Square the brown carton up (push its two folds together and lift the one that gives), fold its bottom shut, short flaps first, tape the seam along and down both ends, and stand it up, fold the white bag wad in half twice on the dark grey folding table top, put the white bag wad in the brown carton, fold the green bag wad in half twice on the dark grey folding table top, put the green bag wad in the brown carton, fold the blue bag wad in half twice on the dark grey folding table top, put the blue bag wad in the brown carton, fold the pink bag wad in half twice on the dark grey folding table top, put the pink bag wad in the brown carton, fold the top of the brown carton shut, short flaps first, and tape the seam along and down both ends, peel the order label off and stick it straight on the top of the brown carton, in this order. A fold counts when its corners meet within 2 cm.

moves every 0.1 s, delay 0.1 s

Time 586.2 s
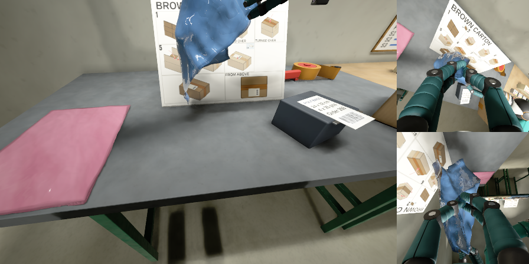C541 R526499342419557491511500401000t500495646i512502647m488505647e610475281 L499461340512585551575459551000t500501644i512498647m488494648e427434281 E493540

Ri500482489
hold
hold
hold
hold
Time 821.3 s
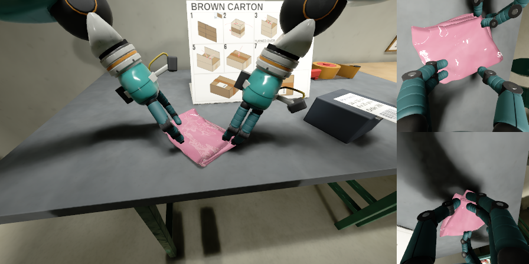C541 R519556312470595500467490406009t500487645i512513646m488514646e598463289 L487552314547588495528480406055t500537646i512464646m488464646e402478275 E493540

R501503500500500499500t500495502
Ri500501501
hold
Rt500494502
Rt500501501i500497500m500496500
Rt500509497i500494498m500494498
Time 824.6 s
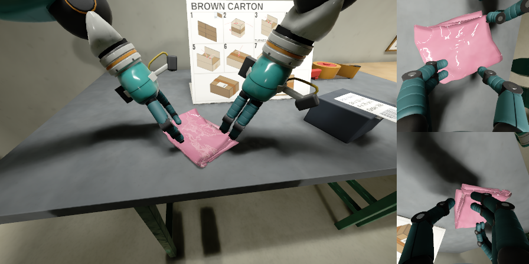C541 R520551312474596512440493421028t500477646i512522647m488522647e599458289 L487551314547588495528480406055t500537646i512464646m488464647e402478275 E493540

hold
Lm500498500
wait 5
R500501499
hold
hold
hold
L500494500
L500487500m500499500
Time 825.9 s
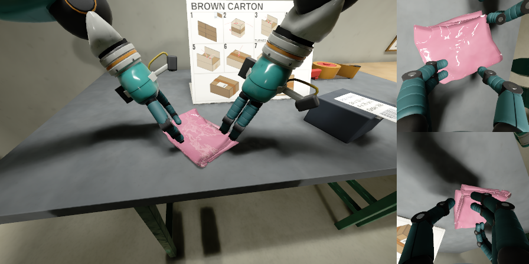C541 R520551312474596512440493421028t500477646i512522647m488522647e599459289 L487551314547588495528480406055t500537646i512464646m488464646e402478275 E493540

L497481500500501502500
L492479498501502504500m500501500
L482473495502503508500
L472467492502505513500
L467463490502507515500
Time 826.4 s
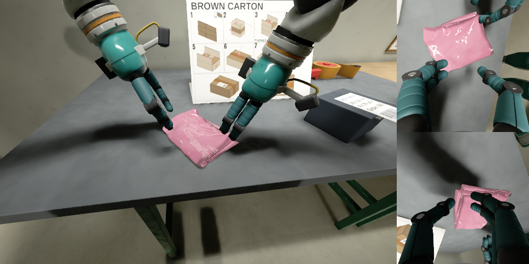C541 R520551312474596512440493421028t500477646i512522647m488522647e599459289 L481539312539592496526485405056t500537646i512464646m488463647e399470275 E493540

L466463489502507515500e491462492
L466464490503507515500
L466463490503507516500
L466464489502507516500
L469466490502506515500
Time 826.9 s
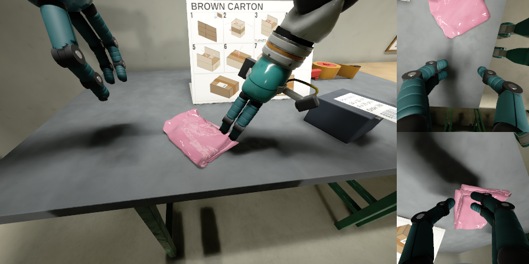C541 R520551312474596512440493421028t500477646i512522647m488522647e599459289 L462519307511599499516497401055t500537646i512464646m488464647e393451270 E493540

L481479494501504509500
L493493498
hold
hold
R494490500
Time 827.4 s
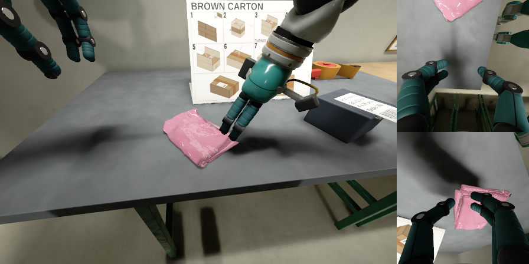C541 R520551312474596512440493421028t500477646i512522647m488522647e599459289 L455512305500600500511500401055t500537646i512464646m488464647e391444266 E493540

R487481498500501500500t500496500i500504500m500504500
R476481496499505495500t500494500i500506500m500506500
R469487495497509490500
R462490495496512487500e442491520
R460492494496514486500e434492517
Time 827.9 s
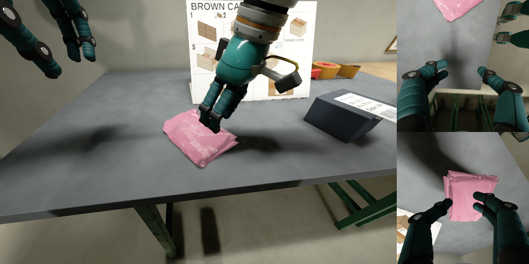C541 R509543310484598511432497427039t500471646i512527647m488527647e589455293 L455512305500600500511500401055t500537646i512464646m488464647e391444266 E493540

R459493493496515485500e431495511
R462493493496514486500e435498505
R476495496498508491500
R492500498
hold
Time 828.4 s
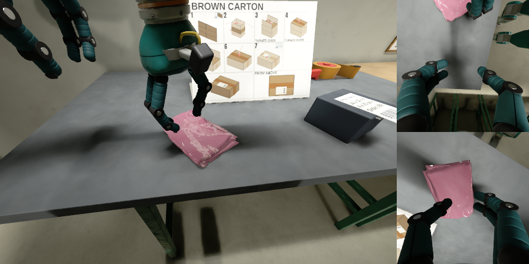C541 R492540308508599506419510442040t500471646i512528647m488528647e558453299 L455512305500600500511500401055t500537646i512464646m488464647e392444266 E493540

R501500500500500501500
R500502500
R498515500500499500500
R496528501500497500500
R496533501500496500500
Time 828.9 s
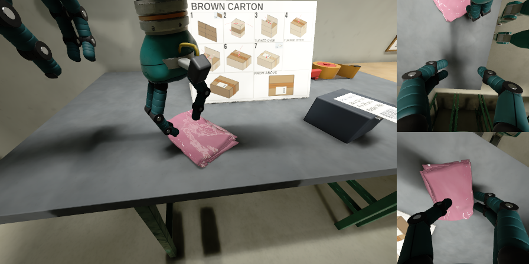C541 R492545308508600506419510442040t500471646i512528647m488528647e557454299 L455512305500600500511500401055t500537646i512464646m488464647e391444266 E493540

R496530501500497500500
R497521500500498500500
R499512500
R500507500
R500506500
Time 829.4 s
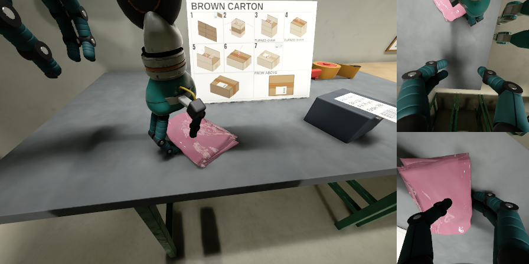C541 R490556308508600506422510438040t500471646i512528647m488528646e553464299 L455512305500600500511500401055t500537646i512464646m488464647e391444266 E493540

R500506500
hold
R501505501i500502501m500502501
hold
Ri500503502
Rm500503502
hold
R501503501i500504502m500504502
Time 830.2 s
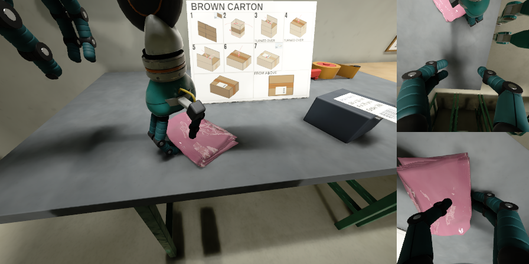C541 R490556308507600505422509438038t500471646i512526646m488526646e553464299 L455512305500600500511500401055t500537646i512464646m488464647e391444267 E493540

R501501501500500500500t500505500i500498501m500498501
R501501501i500496501m500496501
R502502501t500505500i500495500m500495500
R503502502t500505500i500494500m500494500
R503502502t500505500i500494500m500494500
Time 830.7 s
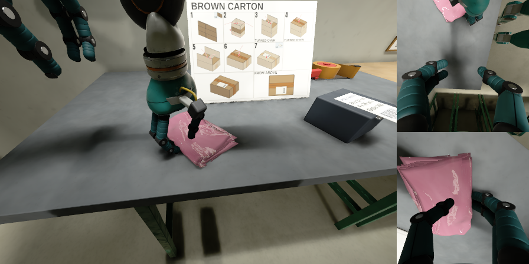C541 R490556308506600505422508438032t500475646i512524647m488524647e554464299 L455512305500600500511500401055t500537646i512464646m488464647e391444267 E493540

R503502502t500505500i500494500m500494500
R503502502t500506500i500494500m500494500
R503503502t500506500i500494500m500494500
Rt500506500i500494500m500494500
R503503502t500506499i500494499m500494499
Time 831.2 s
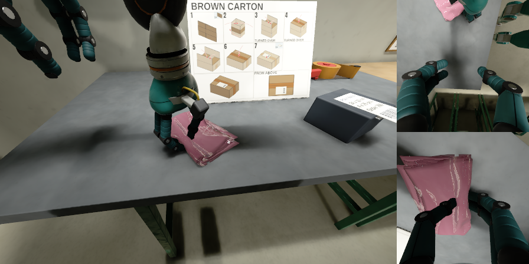C541 R491556309506600505422508438017t500482646i512516647m488517647e555464299 L455512305500600500511500401055t500537646i512464646m488464647e391444267 E493540

Rt500507499i500493499m500493499
R503503502t500502499i500493499m500493499
R503503502
R504503502i500493499m500493499
Ri500493499m500493499
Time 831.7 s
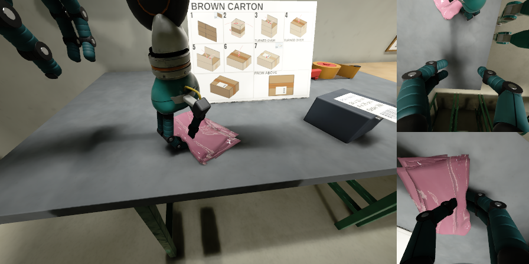C541 R492556310507600506422509438011t500483646i512512647m488512647e555464300 L455512305500600500511500401055t500537646i512464646m488464647e391444267 E493540

R503503501t500501499i500493499m500493499
R503503501i500493499m500493499
R503503501i500493499m500493499
R503503501t500501499i500493499m500493499
R503503501i500493499m500493499
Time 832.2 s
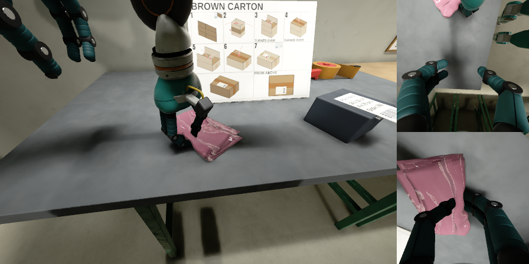C541 R493556310507600506422509438009t500481646i512507648m488507647e556464300 L455512305500600500511500401055t500537646i512464646m488464647e391444267 E493540

R503503501t500507497i500494497m500495497
R503503501t500518493i500488493m500488493
R502503501t500527488i500482489m500482490
Rt500527487i500482490m500482490
hold
